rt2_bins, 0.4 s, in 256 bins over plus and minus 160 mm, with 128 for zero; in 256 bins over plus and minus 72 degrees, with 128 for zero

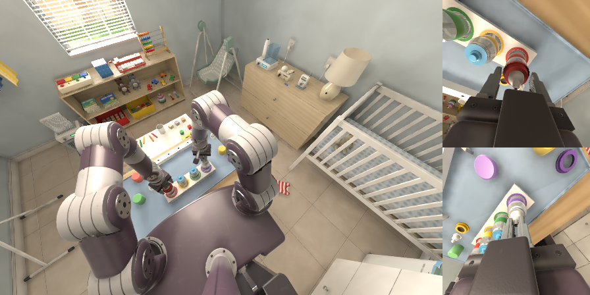R 396 -148 175, -1 0 -100, -53 -85 0, 12. L 360 102 144, 1 0 -100, -47 88 0, 61. Base. Camera -1 -37 941, 46 -26 -85, -50 -87 0

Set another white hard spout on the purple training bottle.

0 128 128 128 128 128 128 230 128 128 129 127 128 213 89 128 128 128
